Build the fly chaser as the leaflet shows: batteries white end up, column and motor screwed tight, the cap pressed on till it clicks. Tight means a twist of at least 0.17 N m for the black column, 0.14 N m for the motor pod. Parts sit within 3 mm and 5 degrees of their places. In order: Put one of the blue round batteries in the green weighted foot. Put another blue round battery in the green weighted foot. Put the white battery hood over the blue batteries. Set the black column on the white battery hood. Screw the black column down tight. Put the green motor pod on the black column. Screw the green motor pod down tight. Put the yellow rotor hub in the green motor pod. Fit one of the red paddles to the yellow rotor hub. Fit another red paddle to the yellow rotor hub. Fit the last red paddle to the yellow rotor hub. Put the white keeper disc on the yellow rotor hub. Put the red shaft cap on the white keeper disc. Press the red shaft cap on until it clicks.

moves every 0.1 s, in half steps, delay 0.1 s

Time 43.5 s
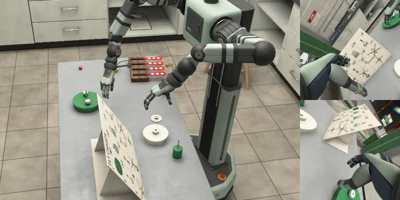C538 R461790631499600500470500405050t513508605i520571606m505570605r491534555e492681677 L516743556500600500598500518081t513510603i518411604m503411605r489410602e607679555

R588516438500466500500e501522490
R590516436500466500500e503526486
R588516438500468500500e501532488 L502498502
R588514436498466500500e499538490
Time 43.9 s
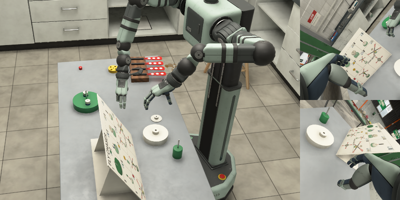C538 R480793618500600501494501400050t513508605i520571606m505570605r491534555e492685675 L516744556500600500598500518081t513510603i518411604m503411605r489410602e607679555

R588514438498466500500e501546486
R588514438498466500500e508552479
R588516440500468500500e512554479
R584514443500470500500e516558475
